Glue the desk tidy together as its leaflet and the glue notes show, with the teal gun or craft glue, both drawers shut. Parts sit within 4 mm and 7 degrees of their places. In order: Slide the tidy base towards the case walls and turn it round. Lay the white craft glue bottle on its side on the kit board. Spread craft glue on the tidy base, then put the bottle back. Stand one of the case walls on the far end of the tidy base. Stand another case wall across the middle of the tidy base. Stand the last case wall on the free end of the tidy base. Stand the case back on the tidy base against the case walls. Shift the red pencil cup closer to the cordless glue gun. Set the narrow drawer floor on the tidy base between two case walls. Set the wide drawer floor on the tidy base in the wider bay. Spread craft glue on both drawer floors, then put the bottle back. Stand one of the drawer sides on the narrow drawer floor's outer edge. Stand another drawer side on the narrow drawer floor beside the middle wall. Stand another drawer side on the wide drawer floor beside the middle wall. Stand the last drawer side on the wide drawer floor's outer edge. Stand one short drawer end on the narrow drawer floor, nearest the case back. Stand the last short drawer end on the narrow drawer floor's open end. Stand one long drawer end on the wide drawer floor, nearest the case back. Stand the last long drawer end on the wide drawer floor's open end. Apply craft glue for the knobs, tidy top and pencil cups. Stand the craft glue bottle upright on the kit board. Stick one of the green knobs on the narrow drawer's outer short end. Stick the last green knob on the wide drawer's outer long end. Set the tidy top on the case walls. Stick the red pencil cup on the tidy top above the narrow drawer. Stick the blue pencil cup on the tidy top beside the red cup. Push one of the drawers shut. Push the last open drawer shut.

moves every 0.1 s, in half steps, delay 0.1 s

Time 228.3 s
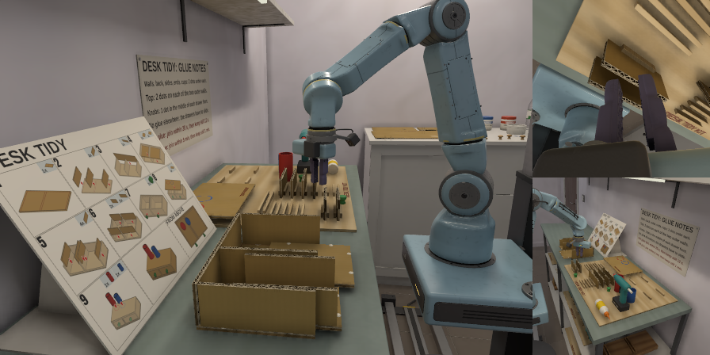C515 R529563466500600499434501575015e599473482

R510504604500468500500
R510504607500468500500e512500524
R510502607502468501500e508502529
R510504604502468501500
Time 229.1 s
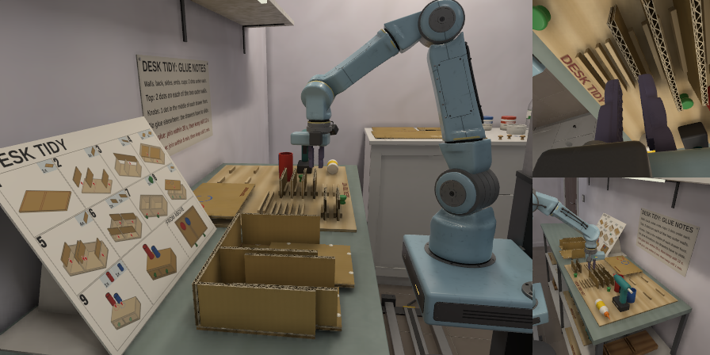C515 R534564515500600499405500532015e603473495

R509504588500474500500
R506502566501480498500
R504502545501486498500
R502502523
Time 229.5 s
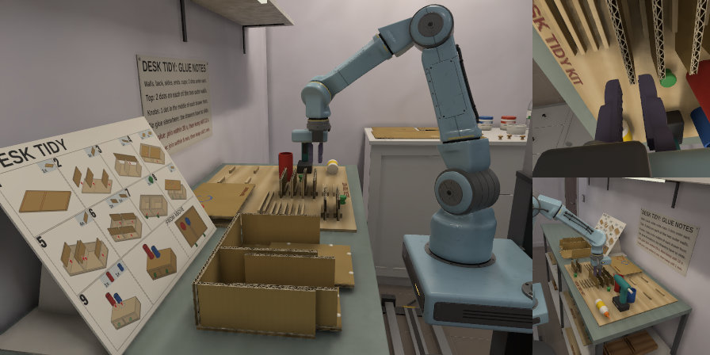C515 R536565529500600499402500518015e603475501

hold
hold
hold
R500518500
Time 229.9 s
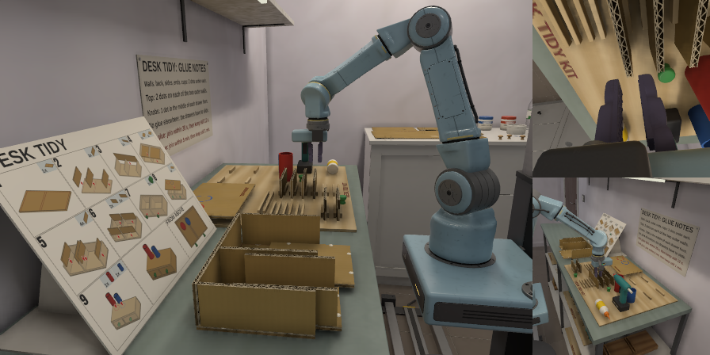C515 R536565531500600499401501516015e602475502

R501534498
R501544498
R498546499
R496538500
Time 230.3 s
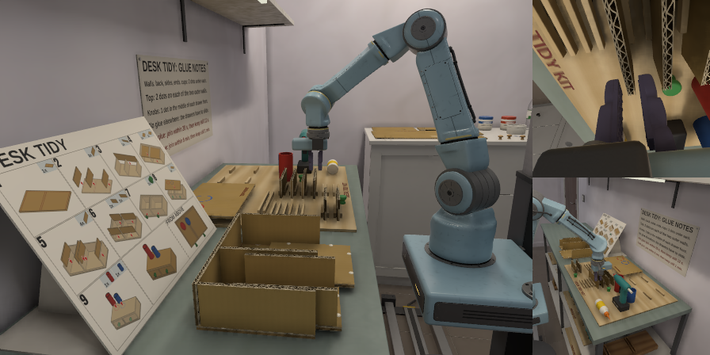C515 R536573531501600499401501517015e600477505

R493526501
R496514500
hold
R500500500
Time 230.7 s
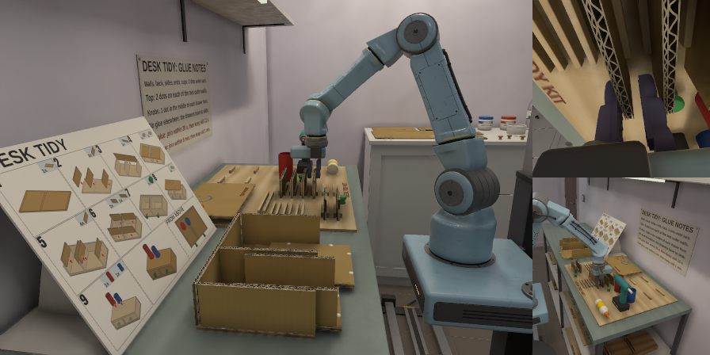C515 R535578531501600499401501517015e597478509

R500500500499500502485
hold
hold
hold
